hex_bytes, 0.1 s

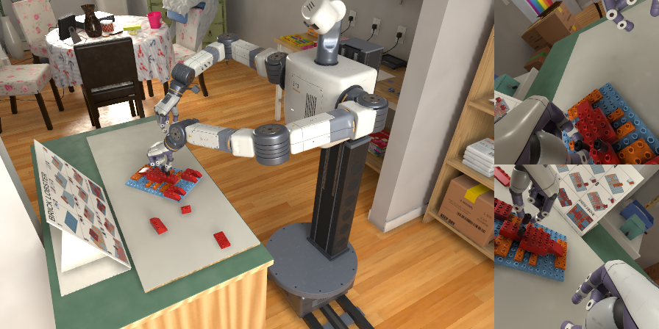R -318 761 1312, 0 100 0, -72 0 -69, 13, tips 15 27 124, 15 67 125, 6 44 74, -10 40 66, -21 39 59. L -308 801 1101, -6 100 2, 90 7 -42, 2, tips 15 -36 124, 15 -61 125, 7 -45 63, -10 -43 56, -22 -41 51. Base. Camera 888, 0 58 81, 100 1 0

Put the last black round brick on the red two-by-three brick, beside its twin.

800800800800800800DB8800800800800800800800800800800800800800800800803809820800800800FFF800800800800800800800800800800800800800800800800800800
